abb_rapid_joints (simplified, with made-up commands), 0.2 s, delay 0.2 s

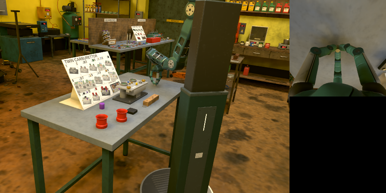R joints -19 13 88 -41 -97 -99, 461 52 33, 0 -1 -100, -36 93 0, 9, tips 0 -13 152, 10 6 153, -11 6 153. Torso joints 816. Base. Camera -1128 691 545, 89 -31 -35, -30 -95 7
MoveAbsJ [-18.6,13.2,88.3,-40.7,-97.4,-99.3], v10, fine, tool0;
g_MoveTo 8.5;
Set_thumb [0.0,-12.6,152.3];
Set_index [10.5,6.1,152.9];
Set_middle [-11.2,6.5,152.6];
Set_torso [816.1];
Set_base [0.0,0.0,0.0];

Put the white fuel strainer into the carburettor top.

MoveAbsJ [-25.2,8.8,103.1,-40.9,-102.2,-110.4], v300, fine, tool0;
g_MoveTo 0.0;
Set_thumb [0.0,-4.5,148.2];
Set_index [-1.9,-0.6,145.3];
Set_middle [1.3,-0.2,145.1];
Set_base [-0.1,0.0,0.0];
